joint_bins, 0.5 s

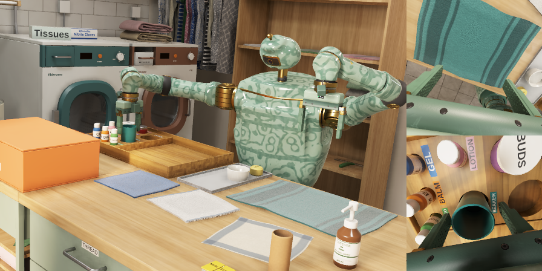R joints 102 93 -79 104 -130 124 -114, 399 -526 75, 1 1 -100, -99 13 -1, 86. L joints 138 49 -101 89 162 -134 89, 516 297 234, 1 1 -100, -4 -100 -1, 110. Torso joints 228. Base. Camera 2022 754 545, -85 -48 -22, -51 86 8

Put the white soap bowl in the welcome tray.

135 121 149 121 102 174 97 200 128 128 128 128 128 128 128 255 128 128 128 128
